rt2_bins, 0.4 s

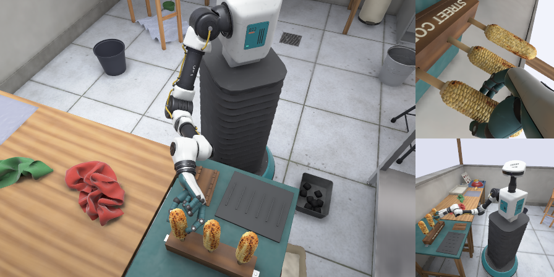R 624 -454 186, 66 -73 -20, 74 68 -4, 47, tips 16 15 124, 24 77 125, 6 77 125, -10 43 56, -22 41 51. Base. Camera 949 -483 989, -58 20 -79, 32 95 0

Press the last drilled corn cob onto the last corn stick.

0 128 128 128 128 128 128 139 127 131 128 128 127 128 127 128 128 128 126 134 128 127 132 128 128 128
